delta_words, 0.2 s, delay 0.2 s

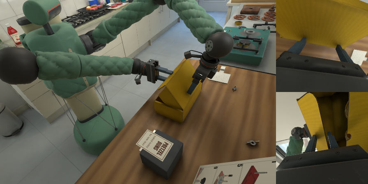R 87 437 577, 81 3 -59, -2 100 2, 37. L 192 465 535, -25 95 18, 59 1 81, 100. Base. Camera 1402, -10 66 75, 99 15 0

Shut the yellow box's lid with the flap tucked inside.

R left 5 down 14 away 3 tipaway 11 tipleft 16 open 9 L left 3 down 3 away 2 tipnear 1 tipright 2 close 1 B500500500
